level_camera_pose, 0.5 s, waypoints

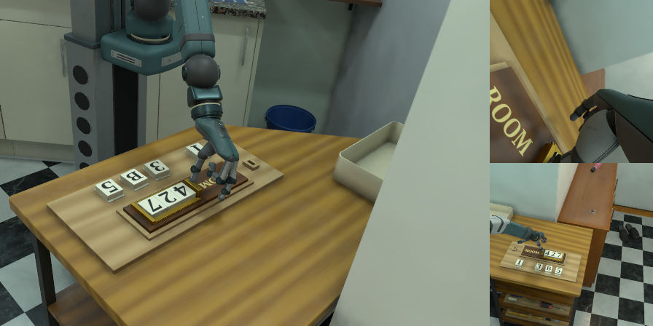R 5 597 789, -26 91 -33, 75 -2 -66, 44, tips 15 6 125, 15 87 126, 6 44 74. Camera 660, 8 56 83, 99 -14 0
R501649447474591467575498434044t500500500i500500500m500500500

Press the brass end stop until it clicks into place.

R495653453473591468574498433033t500507500i500491500
